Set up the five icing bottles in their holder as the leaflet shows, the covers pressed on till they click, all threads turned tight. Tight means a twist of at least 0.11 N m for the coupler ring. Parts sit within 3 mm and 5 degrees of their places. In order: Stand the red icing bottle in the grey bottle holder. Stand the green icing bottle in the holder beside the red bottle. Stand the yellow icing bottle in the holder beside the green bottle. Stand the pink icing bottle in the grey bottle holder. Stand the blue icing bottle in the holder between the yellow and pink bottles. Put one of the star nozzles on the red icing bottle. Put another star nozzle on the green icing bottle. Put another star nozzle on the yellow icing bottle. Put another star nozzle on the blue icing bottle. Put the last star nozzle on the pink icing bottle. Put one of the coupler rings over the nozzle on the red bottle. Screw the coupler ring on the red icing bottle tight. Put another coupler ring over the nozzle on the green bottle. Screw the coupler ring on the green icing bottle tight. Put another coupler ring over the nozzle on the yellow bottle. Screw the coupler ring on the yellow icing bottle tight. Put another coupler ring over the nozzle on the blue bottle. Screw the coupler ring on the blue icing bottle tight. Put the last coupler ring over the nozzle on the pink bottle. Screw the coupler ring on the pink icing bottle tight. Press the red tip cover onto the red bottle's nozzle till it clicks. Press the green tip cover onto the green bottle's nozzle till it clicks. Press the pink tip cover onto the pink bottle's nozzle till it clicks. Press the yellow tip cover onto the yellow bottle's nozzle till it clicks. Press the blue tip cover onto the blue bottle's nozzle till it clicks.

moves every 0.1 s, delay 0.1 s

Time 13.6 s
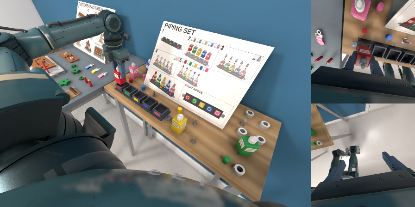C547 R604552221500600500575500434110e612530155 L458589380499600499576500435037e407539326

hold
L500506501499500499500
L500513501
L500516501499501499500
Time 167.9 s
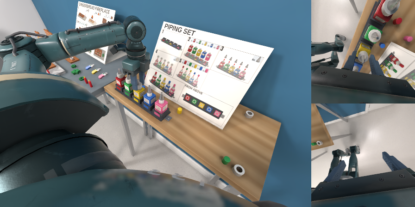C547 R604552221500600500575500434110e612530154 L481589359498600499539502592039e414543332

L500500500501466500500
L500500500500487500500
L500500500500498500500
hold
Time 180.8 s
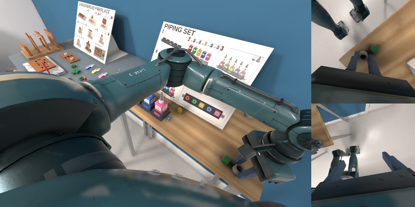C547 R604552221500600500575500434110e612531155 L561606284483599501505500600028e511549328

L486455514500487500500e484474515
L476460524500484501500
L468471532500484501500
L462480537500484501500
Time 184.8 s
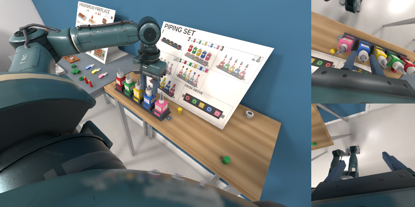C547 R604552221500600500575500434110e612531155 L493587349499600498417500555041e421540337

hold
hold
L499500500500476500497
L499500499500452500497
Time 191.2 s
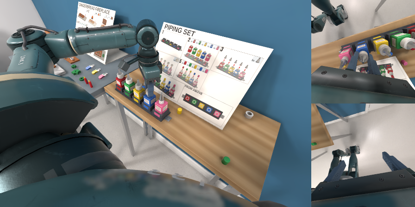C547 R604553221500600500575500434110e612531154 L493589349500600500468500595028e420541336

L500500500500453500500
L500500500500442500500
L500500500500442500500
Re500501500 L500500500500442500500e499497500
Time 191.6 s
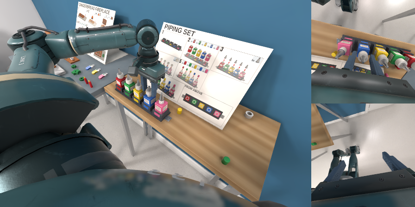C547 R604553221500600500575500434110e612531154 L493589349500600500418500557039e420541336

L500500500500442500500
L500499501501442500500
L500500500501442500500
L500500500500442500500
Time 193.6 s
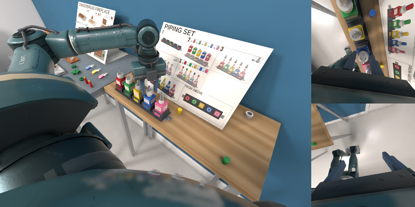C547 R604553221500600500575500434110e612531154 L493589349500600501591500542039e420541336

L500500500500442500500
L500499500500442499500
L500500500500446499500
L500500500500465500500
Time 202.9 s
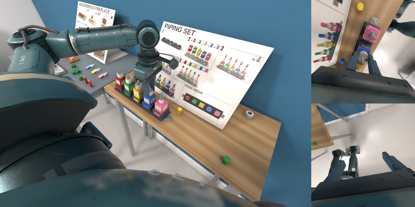C547 R604552221500600500575500434110e612530154 L493589349499600500439500421028e420540336

L499500500499560501500
L500500500499558501500
L500500499499544501500
L499500499499529500500
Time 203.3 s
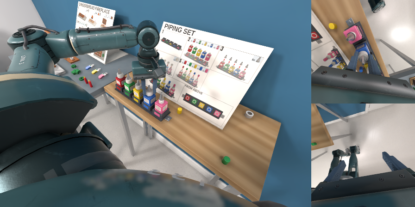C547 R604552221500600500575500434110e612530154 L493590349499600500400499492028e420540336

L499500500499522500500
L500500500500520500500
L500500500500519501500
L500500500500522501500
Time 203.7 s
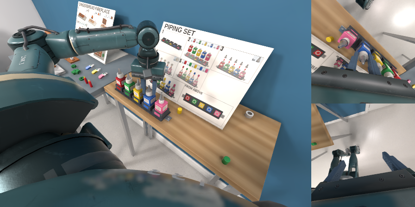C547 R604552221500600500575500434110e612530154 L493590349499600500403499524028e420541336

L500500500499536500500
Re500500501 L500500500499551500500e499497499
L499500500499558500500
L500500500499556500500
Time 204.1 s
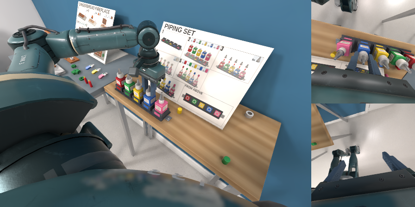C547 R604552221501600500575500434110e612530154 L493590349499600500432499573028e420540336

L500500500500536500500
L500500499500514500500
hold
hold
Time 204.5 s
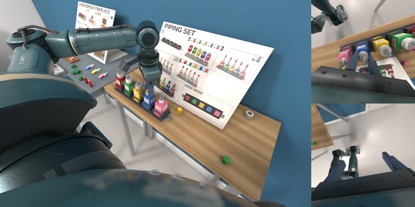C547 R604552221500600500575500434110e612530154 L493590349499600501469499595028e420540336

hold
L500500500500478500511
L500500500500455500500
L500500500500445500500
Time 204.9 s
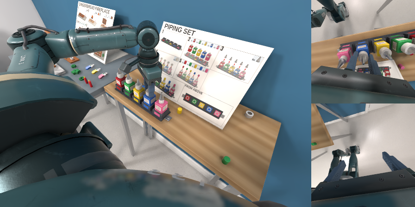C547 R604552221500600500575500434110e612530154 L493590349499600501450499586035e420540336

L500500500500445499500
L500500500501445499500e498497500
L500500500501445500500
L500499500501445500500
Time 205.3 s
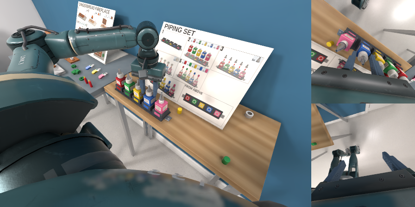C547 R604552221501600500575500434110e612530154 L493590349500600501403500524039e420541336

L500500500500445500500
L500500500500445499500
L500500500501445499500
L500500500501445500500
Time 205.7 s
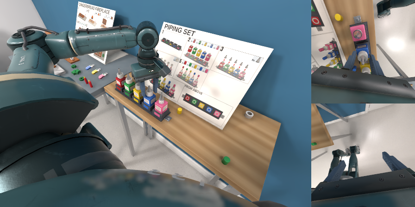C547 R604553221500600500575500434110e612530154 L493590349500600501415500448039e420541336

L500500500500445500500e500498501
L500500500500445499500
L500500500501444499500
L500500500501445500500
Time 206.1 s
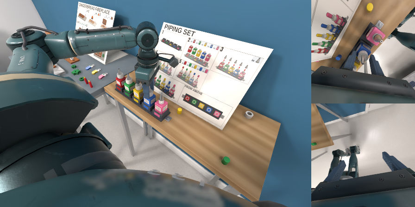C547 R604553221500600500575500434110e612530154 L493590349500600501478501403039e419541336

L501500500500449500500
Re501503501 L500500500500467500500
Re501503502 L500500500500487500500e500497500
hold
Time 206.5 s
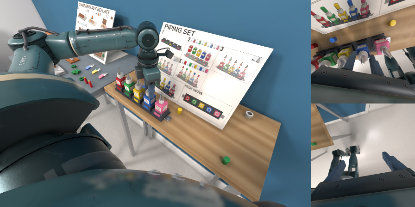C547 R604552221501600500575500434110e612530154 L493590349499600501536502407039e420541336

hold
hold
L500501500500512500486
L500500500500525500500
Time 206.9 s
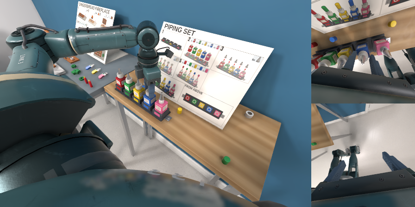C547 R604552221501600500575500434110e612531155 L493590349499600501535501406039e420540336

L500500500500541501500
L500500500499552501500
L500500500499557501500
L499500500499559501495
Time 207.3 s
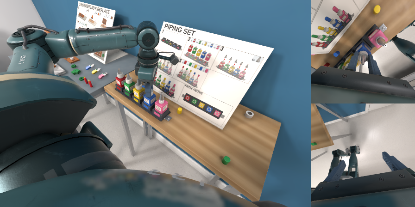C547 R604552221500600500575500434110e612531155 L493590349499600501473501404028e420540336

L499500499500559501500
L500500499499559501500
L500500500499558501500e500498501
L500500500499558501500
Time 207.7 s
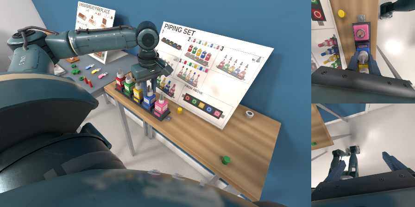C547 R604552221501600500575500434110e612531155 L493590349499600502410500456028e420541336

L499500500499559501500
L499500499499559501500
L499500500500559501500
L499500500500556501500
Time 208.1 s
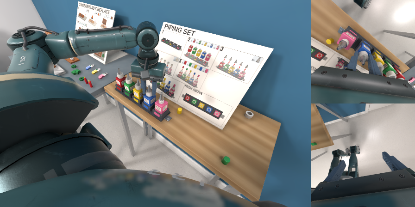C547 R604553221500600500575500434110e612531154 L493590349500600501407500537029e420541336

L500500500500537501500
L500500500500515501500
hold
hold
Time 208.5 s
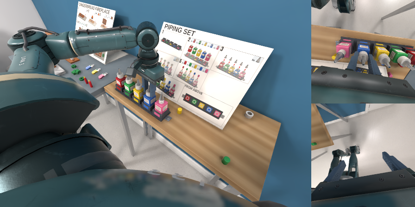C547 R604553221500600500575500434110e612531154 L493590349500600501431499572028e420541336

L500500500500500500514
hold
hold
hold
L500497500
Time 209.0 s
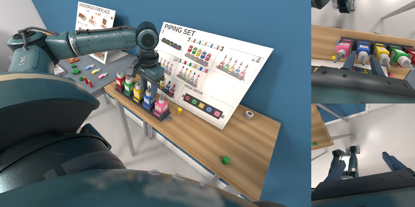C547 R604553221501600500575500434110e612531154 L493590349500600501431499572042e420541336

Re500501500 L501484500500495501500e503493502
L503469499499486501500
L511462493497470502500
L521464487495457502500
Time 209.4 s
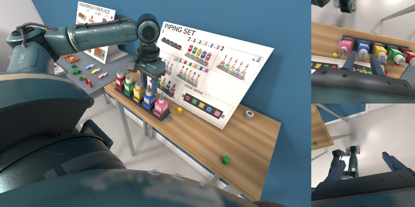C547 R604552221501600500575500434110e612531155 L493583349499600501425499566042e421539337

L531476481495450502500
L538488477495448501500e532492513
L541498474494447500500e531495511
L542502474494447499500e528497509
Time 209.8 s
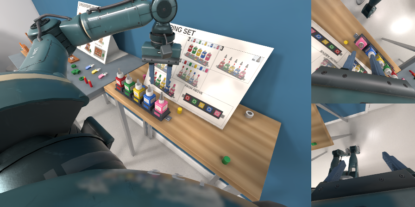C547 R604552221501600500575500434110e612531155 L505573342499600492400499505042e433535342

L542504475494448498500e525498507
L543504476495448496500e523496505
L543503477496448495500
L543502477496448495500
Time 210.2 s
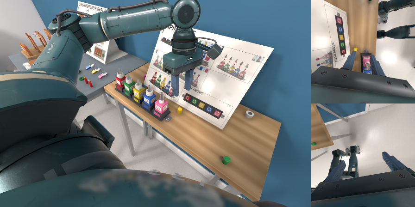C547 R604552221501600500575500434110e612531155 L523574331510599487424500435042e444534345

L543503478497447494500
L543503478498447494500
L542502479500448494500
L542502480501448494500e549487497
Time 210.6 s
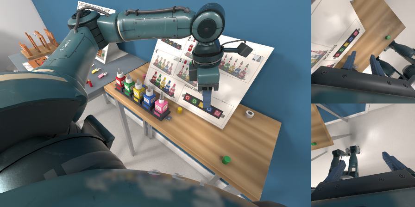C547 R604552221501600500575500434110e613530155 L541575322524597497489500401042e457532347

L541503480501447494500e557485491
L540503480502447494500e563487485
L539504482503448495500e567489477
L540503484504448496500
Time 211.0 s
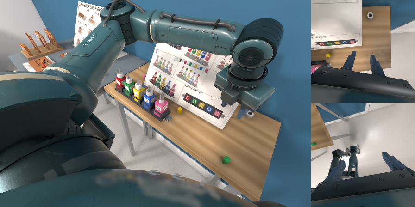C547 R604552221501600500575500434110e612531155 L558576314526595520560500420042e481527343

L542505490505451497500
L544507497505456498500
L543510513503472499500
L540512529501488499500e523509481
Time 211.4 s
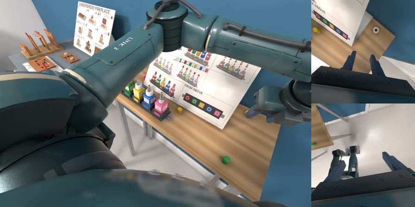C547 R604552221501600500575500434110e612530155 L576578310508592539598500478042e509526329

L533514543e512509491
L525516549
L520525548
L516533543
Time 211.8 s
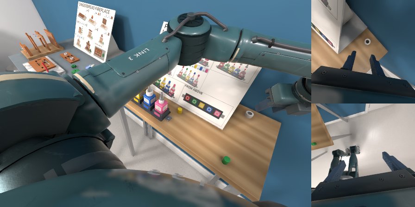C547 R604552221501600500575500434110e612531155 L590583325504591541599500489042e516530323

L511537529
L505534515
L502522506
hold
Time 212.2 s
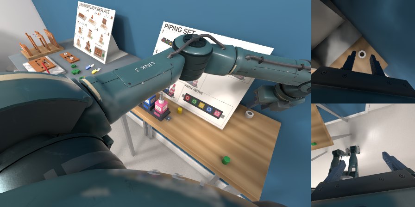C547 R604552221501600500575500434110e612531155 L595597338505591541599500489042e519539321

hold
hold
L499509501
L499519500
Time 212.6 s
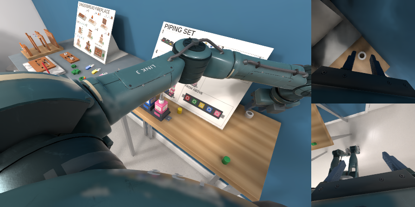C547 R604552221501600500575500434110e612531155 L596599338505591541599499488042e519541321

L499521500e500508499
L500516500
L500508500
hold
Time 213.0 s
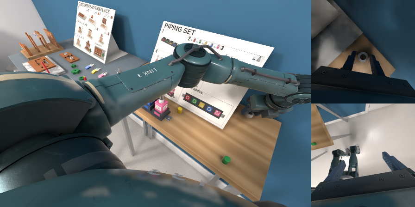C547 R604552221500600500575500434110e612530155 L595606338505591541599499488042e519543321

hold
hold
L500500500500499500481
hold
hold
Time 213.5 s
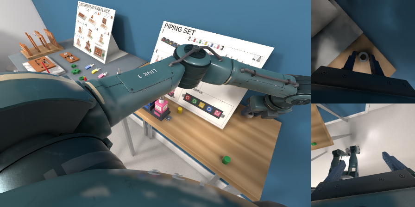C547 R604552221501600500575500434110e612530155 L595607338505591541599499489035e519544320

hold
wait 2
L499495497500500500493
L497485490500499500504
L494477479500498500500
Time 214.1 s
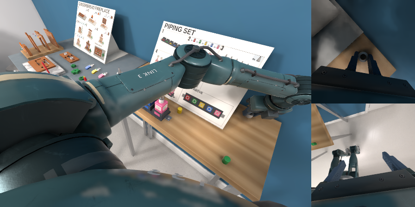C547 R604552221500600500575500434110e612530155 L595606338505591541599499489028e519543320

L490474467499496500500
L482473463499495500500e494480506
L472473467499495500500
L462475479499495501500
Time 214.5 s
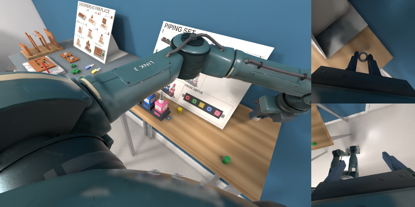C547 R604552221500600500575500434110e612530155 L591596326504591540600499494028e517537323

L455479491499494501500
L451481500499494501500
L449483504499495501500e464486524
L449483506500495501500
